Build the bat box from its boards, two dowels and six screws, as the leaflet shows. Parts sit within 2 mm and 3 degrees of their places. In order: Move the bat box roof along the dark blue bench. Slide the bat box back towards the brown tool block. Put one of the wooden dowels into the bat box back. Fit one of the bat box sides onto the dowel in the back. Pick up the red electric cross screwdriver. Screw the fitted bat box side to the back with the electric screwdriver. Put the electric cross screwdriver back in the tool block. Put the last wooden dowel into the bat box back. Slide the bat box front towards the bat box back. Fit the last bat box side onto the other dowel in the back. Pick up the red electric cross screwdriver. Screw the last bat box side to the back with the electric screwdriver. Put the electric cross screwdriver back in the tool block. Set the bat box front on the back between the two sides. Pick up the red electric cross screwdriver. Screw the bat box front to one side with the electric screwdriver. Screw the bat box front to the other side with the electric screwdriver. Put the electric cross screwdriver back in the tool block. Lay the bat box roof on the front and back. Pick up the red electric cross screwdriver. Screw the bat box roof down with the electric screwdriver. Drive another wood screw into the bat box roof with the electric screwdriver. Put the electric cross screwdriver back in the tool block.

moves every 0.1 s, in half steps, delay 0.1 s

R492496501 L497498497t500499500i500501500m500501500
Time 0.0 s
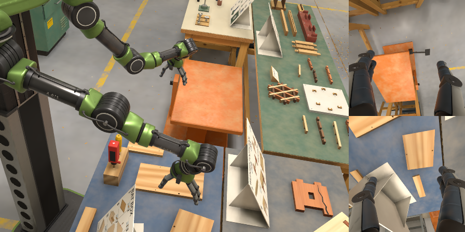C539 R529762461500600500593500462126t500425646i512574647m488574647e465676468 L523776675500600500407500538126t500575645i512426647m488426647e468719620

L497502497501498498500t500491500i500509500m500509500
L498512496501496496500t500494502i500504501m500504501
L501530490502492488500t500482504i500513503m500513503
L501550483504486483500t500497499i500504499m500504499
L502570473504478477500t500501498i500501499m500501499
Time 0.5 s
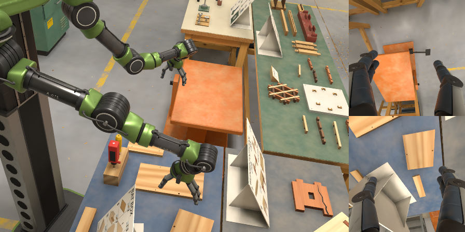C539 R529762461500600500593500462126t500425646i512574647m488574647e465676469 L524779674503600501406503535109t500562648i512436649m488436649e466721619

L504582464505470473500t500504498
L503588456502464470500t500487502i500510502m500510502
L503584450502462470500t500500499i500499500m500499500
L501576446500460472500t500491501i500508501m500508501
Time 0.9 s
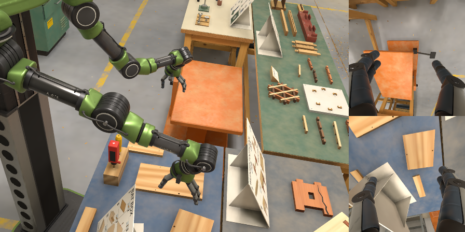C539 R529762461500600500593500462126t500425646i512574647m488574647e465676469 L525793669517598505403516520101t500559648i512440648m488440648e460726614

L498568441501458474500t500507498i500496498m500496498
L496558436498456477500
L494550430497454482500
L495538422494454485500t500502499
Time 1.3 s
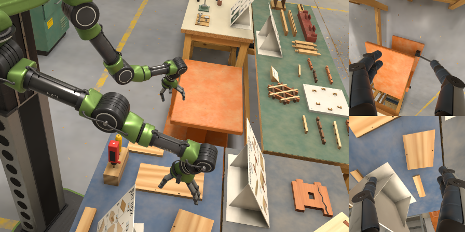C539 R529762461500600500593500462126t500425646i512574647m488574647e465676469 L526804660529595511404529497109t500563646i512438647m488438647e454731608

L495530417495452488500
L494518411492452491500
L494510405492452494500
L493500403491452495500
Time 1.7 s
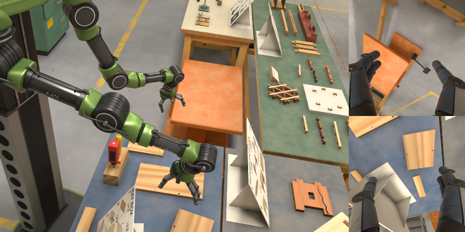C539 R529762461500600500593500462126t500425646i512574647m488574647e465676469 L526809646531594516411535471111t500564645i512436646m488436646e448734602

L493494400490452497500
L489492402490452499500
L485490403489452501500
L480490407489454501500
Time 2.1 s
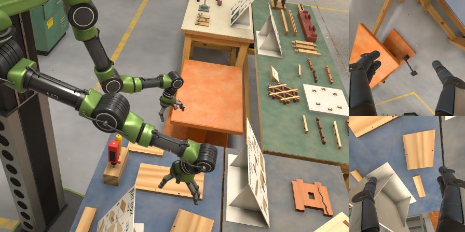C539 R529762461500600500593500462126t500425646i512574647m488574647e465676469 L525808631528594520423534446111t500564645i512436646m488436646e443736596

L473492409487454502500
L468496410488454505500
L462498412485454508500
L456500413485454511500
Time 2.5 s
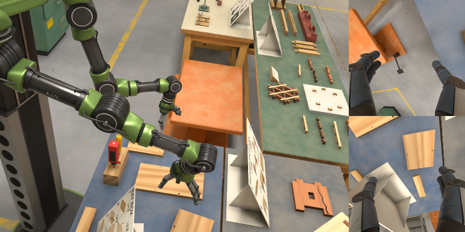C539 R529762461500600500593500462126t500425646i512574647m488574647e465676469 L521807616520596521439529426111t500564645i512436646m488436646e437738592

L449500415484454513500
L442502417484456515500
L436500417484458518500
L429500416485460521500
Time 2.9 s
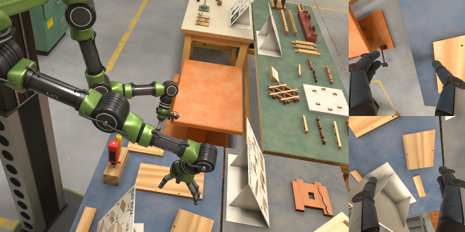C539 R529762461500600500593500462126t500425646i512574647m488574647e465676469 L513808602508598516458518411111t500564645i512436646m488436646e431739589

L424500417485460524500
L423502421485464527500
L423508427487468528500
L434516442489474525500
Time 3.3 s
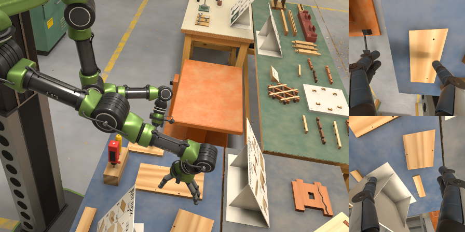C539 R529762461500600500593500462126t500425646i512574647m488574647e465676469 L501808589492599508477507403111t500564645i512436646m488436646e424740587

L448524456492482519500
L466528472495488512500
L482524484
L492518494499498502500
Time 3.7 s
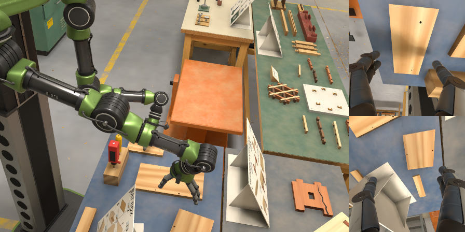C539 R529762461500600500593500462126t500425646i512574647m488574647e465676469 L493812581481598503487501401111t500564645i512436646m488436646e421740587

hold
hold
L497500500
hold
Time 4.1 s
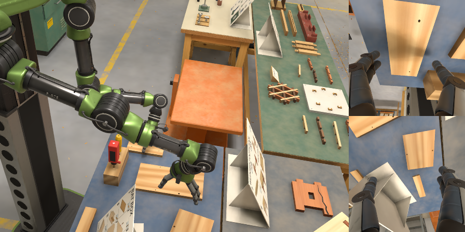C539 R529762461500600500593500462126t500425646i512574647m488574647e465676469 L493814581481598502488500401111t500564645i512436646m488436646e421740587

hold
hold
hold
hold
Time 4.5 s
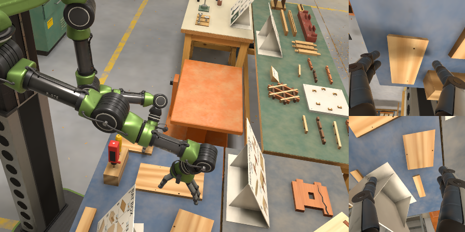C539 R529762461500600500593500462126t500425646i512574647m488574647e465676469 L493814581481598502487500401111t500564645i512436646m488436646e421740587

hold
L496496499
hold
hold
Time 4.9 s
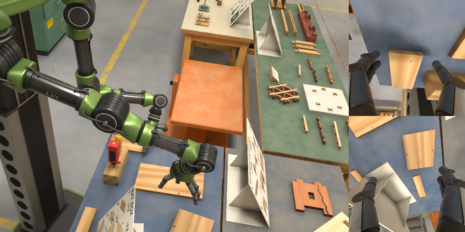C539 R529762461500600500593500462126t500425646i512574647m488574647e465676469 L492814581481598502487500401111t500564645i512436646m488436646e421740587

hold
L500498500
L502496501500498500500
L502492504500496500500
L488490511499496502500
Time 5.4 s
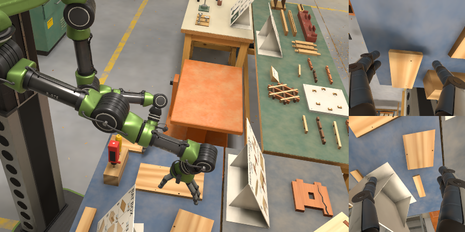C539 R529762461500600500593500462126t500425646i512574647m488574647e465676469 L493813581481598502488500401111t500564645i512436646m488436646e421740587

L469490515500498503500
L437494522500502503500
L408498525503506503500
L392504519503506500500
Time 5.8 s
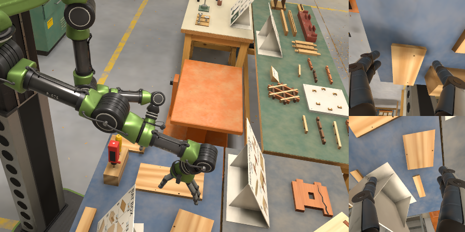C539 R529762461500600500593500462126t500425646i512574647m488574647e465676469 L485812584480598502488500401111t500564645i512436646m488436646e415740586

L392506510501504498500
L412508502500502497500
L437508497
L465506494498500499500
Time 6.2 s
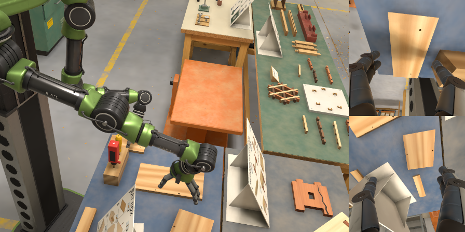C539 R529762461500600500593500462126t500425646i512574647m488574647e465676469 L470814585481598503486500401111t500564645i512436646m488436646e401738582

hold
hold
hold
hold
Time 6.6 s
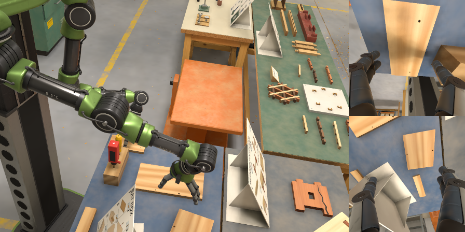C539 R529762461500600500593500462126t500425646i512574647m488574647e465676469 L468814584481598502486500401111t500564645i512436646m488436646e399738582

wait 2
L499510502
L499524502
L499538502
L499544502
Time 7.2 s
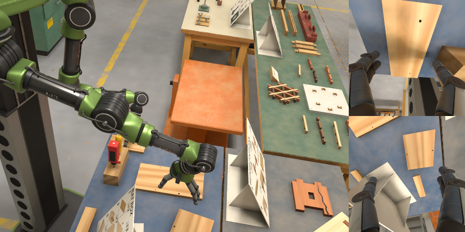C539 R529762461500600500593500462126t500425646i512574647m488574647e465676469 L468817585481598502486500401111t500564645i512436646m488436646e400738582

L499538502
L499528502
L497516500
hold
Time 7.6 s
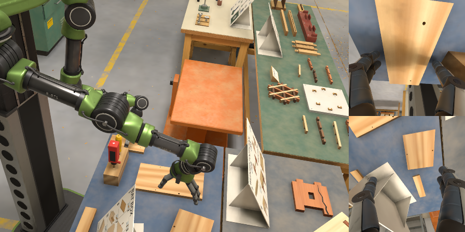C539 R529762461500600500593500462126t500425646i512574647m488574647e465676469 L468823585481598502486500401111t500564645i512436646m488436646e402739582

L498502499
hold
hold
Lt500494500i500506500m500506500
hold
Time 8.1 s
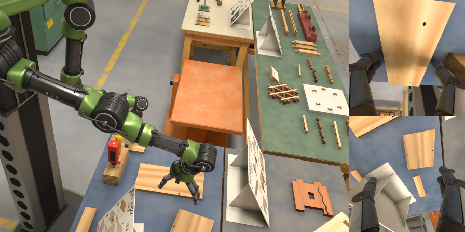C539 R529762461500600500593500462126t500425646i512574647m488574647e465676469 L469823585481598502486500401108t500563645i512437646m488438646e402739582

Lt500494500i500506500m500506500
Lt500494500i500506500m500506500
Lt500494500i500506500m500506500
Lt500494500i500507500m500506500
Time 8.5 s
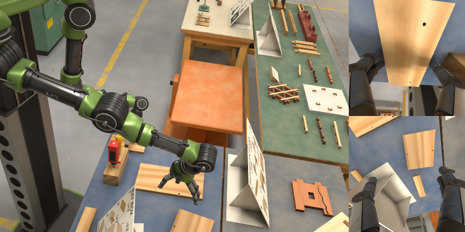C539 R529762461500600500593500462126t500425646i512574647m488574647e465676469 L469823585481598503486500401093t500555645i512444646m488446646e402739582

Lt500494500i500507500m500506500
Lt500499500i500507500m500506500
Li500507501m500501500
Lt500491500i500507501m500506500
Lt500474498i500518500m500517500
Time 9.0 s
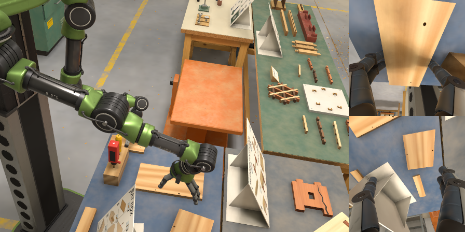C539 R529762461500600500593500462126t500425646i512574647m488574647e465676469 L469823585481598503486500401087t500553645i512448646m488448646e402739582

Lt500461494i500529498m500529498
Lt500459492i500533497m500533497
Lt500459491i500535496m500535496
hold
Lt500460492
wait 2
L497492500
L497484500
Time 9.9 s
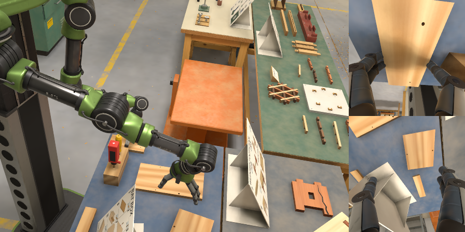C539 R529762461500600500593500462126t500425646i512574647m488574647e465676469 L469823585481598503486500401084t500549645i512448646m488448646e402739582

L502468501500498500500
L508452499
L530438499500498497500
L552432494498498496500
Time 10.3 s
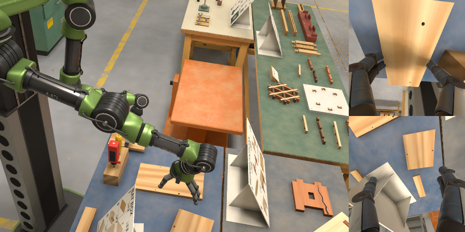C539 R529762461500600500593500462126t500425646i512574647m488574647e465676469 L470817585481598503487500401084t500549645i512448646m488448646e401738582

L583434489496496492500
L601438480495496493500
L611440465494498495500
L608442447494500500500
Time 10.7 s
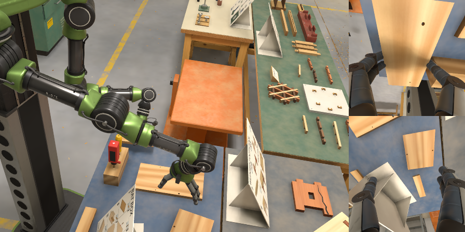C539 R529762461500600500593500462126t500425646i512574647m488574647e465676469 L485807582485599500489499401084t500549645i512448646m488448646e411740585

L593448421496502507500
L571458400500504516500
L544470377505502522500
L523482365508498525500
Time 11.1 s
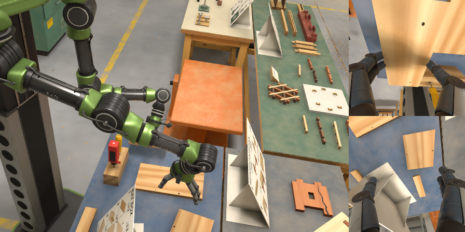C539 R529762461500600500593500462126t500425646i512574647m488574647e465676469 L498800568478598500488498401084t500549645i512448646m488448646e426740586

L507492356511492525500
L498498354510486522500
L495502351510482516500
L495504351507478511500
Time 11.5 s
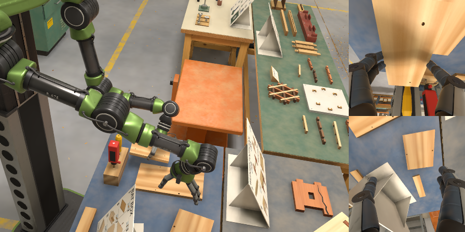C539 R529762461500600500593500462126t500425646i512574647m488574647e465676469 L499799545465594505493503400084t500549645i512448646m488448646e436738582

L494504353503476505500
L491504356500476500500
L481506358498480493500
L471510360496486489500
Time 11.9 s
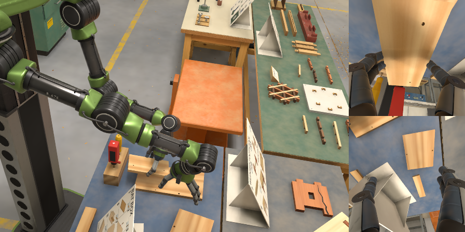C539 R529762461500600500593500462126t500425646i512574647m488574647e465676469 L499800521463593502506505400084t500549645i512448646m488448646e441737575

L451516369493494486500
L433522381493500484500
L414532401493510481500
L400542420494516479500
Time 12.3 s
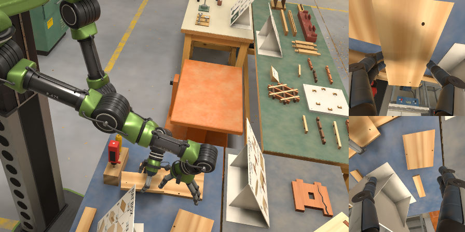C539 R529762461500600500593500462126t500425646i512574647m488574647e465676469 L490803501470595500507502400084t500549645i512448646m488448646e438737571

L399552446496520480500
L409558465496520483500
L433560483499516489500
L460558492498510493500
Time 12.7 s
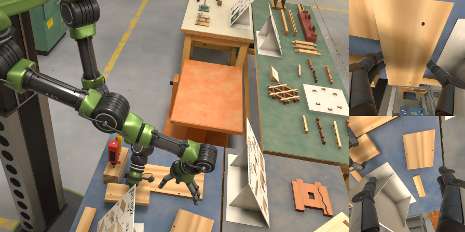C539 R529762461500600500593500462126t500425646i512574647m488574647e465676469 L476812493480598501496500400084t500549645i512448646m488448646e431738573

L480546499
R494498500 L492532501498502499500
L496516502
hold
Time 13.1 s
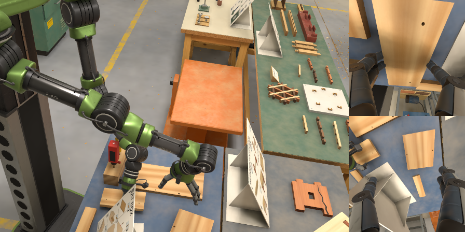C539 R529762461500600500593500462126t500425646i512574647m488574647e465676469 L474819493481598501494500400084t500549645i512448646m488448646e431738572

hold
hold
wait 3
L497504500
L497510500501500498500
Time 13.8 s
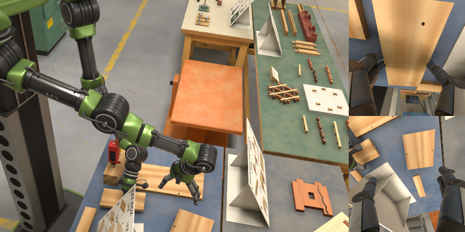C539 R529762461500600500593500462126t500425646i512574647m488574647e465676469 L473819493481598501494500400084t500549645i512448646m488448646e431738572

L498516499
L498520499
L498518499501500498500
L497512500
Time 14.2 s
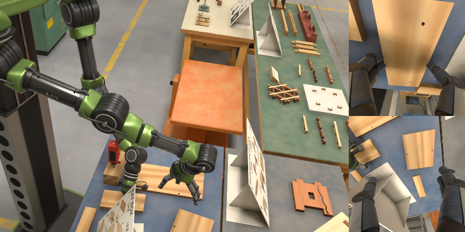C539 R529762461500600500593500462126t500425646i512574647m488574647e465676469 L473823493481598502494501400084t500549645i512448646m488448646e432738571

hold
hold
L499500502
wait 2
Lt500469496i500526498m500527498
Lt500489500i500509500m500509500
Lt500501500i500499500m500499500
Lt500502500i500498500m500498500
Lt500503500i500497500m500497500
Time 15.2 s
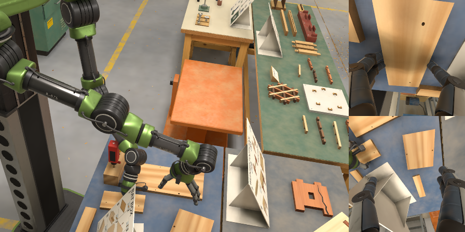C539 R529762461500600500593500462126t500425646i512574647m488574647e465676469 L473823492482598502494501400089t500552644i512446646m488446646e432738571

Lt500503500i500496500m500496500
Lt500513500i500488500m500489500
Li500486500m500491500
Lt500508501i500487500
Li500499500m500499500
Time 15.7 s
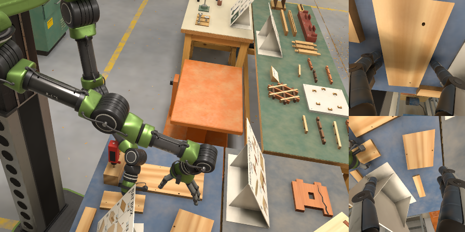C539 R529762461500600500593500462126t500425646i512574647m488574647e465676469 L473823492482598502494501400112t500564645i512433646m488437646e432738571

Li500504501
Li500506500
Li500503500
hold
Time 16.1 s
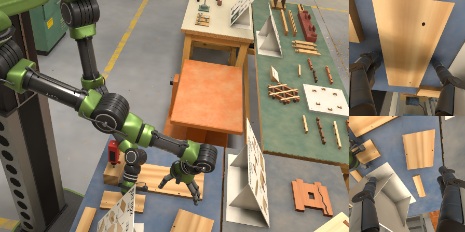C539 R529762461500600500593500462126t500425646i512574647m488574647e465676469 L473823492482598502494501400111t500565646i512436646m488436646e432738571

hold
L499492502
L499484502
L497470500
L497458500
L497450500
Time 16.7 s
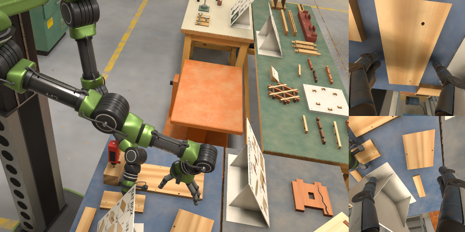C539 R529762461500600500593500462126t500425646i512574647m488574647e465676469 L473821492482598502494501400111t500565646i512436646m488436646e431738572

L499450502
L499460502
L500470500
hold
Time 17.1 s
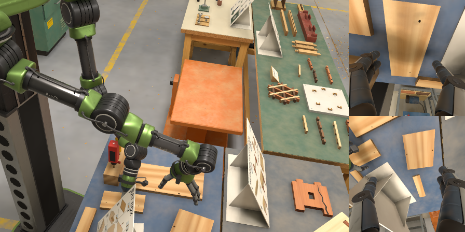C539 R529762461500600500593500462126t500425646i512574647m488574647e465676469 L473813493482598502494501400111t500565646i512436646m488436646e430739573

hold
hold
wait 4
Rt500498499i500502499m500502499
Rt500491495i500509495m500509495
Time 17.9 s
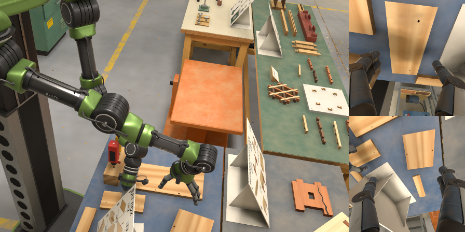C539 R529762461500600500593500462126t500425645i512574647m488574647e465676469 L473812492482598502494501400111t500565646i512436646m488436646e430739573

Rt500481489i500519489m500519489
Rt500477484i500524485m500524485
Rt500481486i500520486m500520486
hold
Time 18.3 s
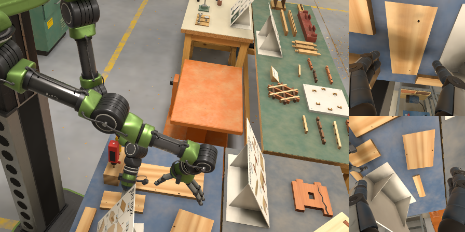C539 R529762461500600500593500462126t500402631i512597633m488597633e465676469 L473812492482598502494501400111t500565646i512436646m488436646e430739573

hold
hold
hold
L515494504499496502500
L533492507500492503500
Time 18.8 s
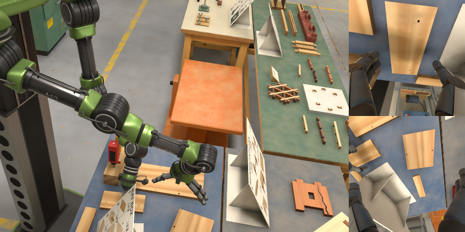C539 R529762461500600500593500462126t500397627i512601630m488601630e465676469 L474812492482598502494501400111t500565646i512436646m488436646e430739573

L549488507500488503500
L552488507502486504500
L537492505
hold
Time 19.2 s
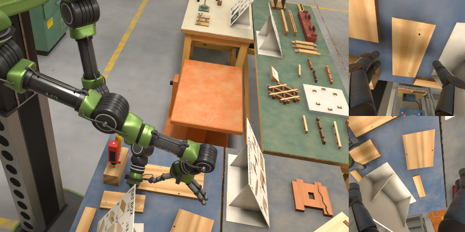C539 R529762461500600500593500462126t500397627i512601630m488601630e465676469 L482810494479598501501501400111t500565646i512436646m488436646e433738571

hold
L499498502
hold
hold
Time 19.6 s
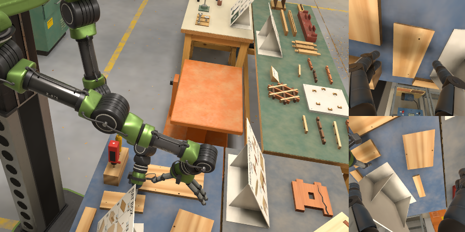C539 R529762461500600500593500462126t500397627i512601630m488601630e465676469 L482810494479598501502502400111t500565646i512436646m488436646e434738571

B500501502
B499502509
B499504519
B498507530
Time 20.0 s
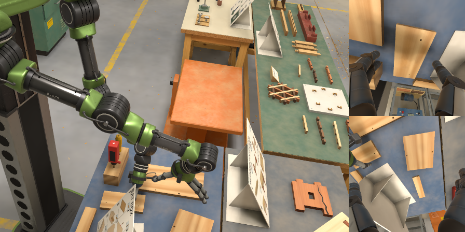C539 R531762465500600500594500465126t500397627i512601630m488601630e467676472 L484810497479598501504502400111t500565646i512436646m488436646e433738573

B497509540
B496511550
B496513558
B496515565
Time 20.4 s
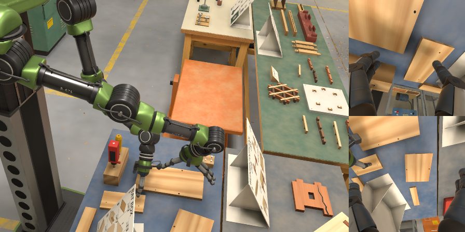C539 R541762491500600500597500478126t500397627i512601630m488601630e476676489 L489810516479598498517502402111t500565646i512436646m488436646e429738585

B495517572
B494518578
B494518581
B493518584
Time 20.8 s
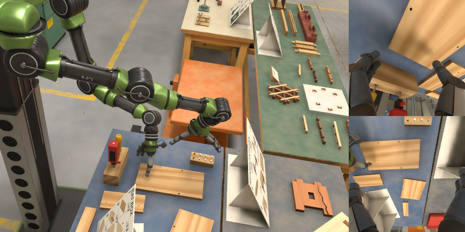C539 R548762535500600500600500499126t500397627i512601630m488601630e486676518 L493810548480598493538502408111t500565646i512436646m488436646e419738602

B493519585
B493520585
B494519583
B494518580
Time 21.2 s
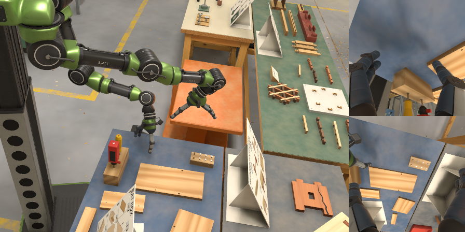C539 R545762584500600500597500523126t500397627i512601630m488601630e488676553 L488810583482598489559502420111t500565646i512436646m488436646e403738618

B494517576
B495516571
B496514564
B496512556
